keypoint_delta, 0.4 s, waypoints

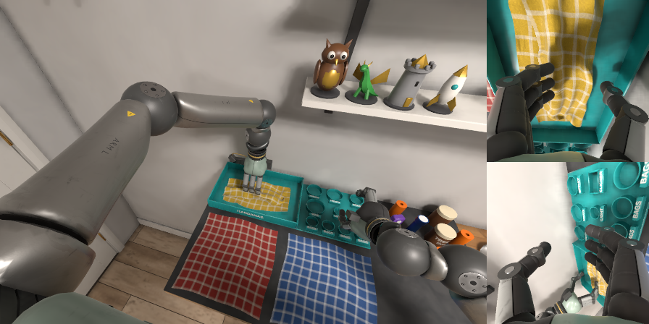R 317 499 344, 17 57 80, -29 81 -51, 49, tips 0 -34 145, 23 33 147, 0 33 147, -23 33 147. L 43 603 513, 0 100 0, 30 0 95, 67, tips 0 58 145, 23 -28 147, 0 -27 146, -23 -27 147. Base. Camera 651, 0 69 72, 100 0 0

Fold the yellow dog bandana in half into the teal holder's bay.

R500500500501497502499504498t500500500i500500500m500500500r500500500 L492500502497499488505499512t500489500i500503500m500502500r500502500 B500500500
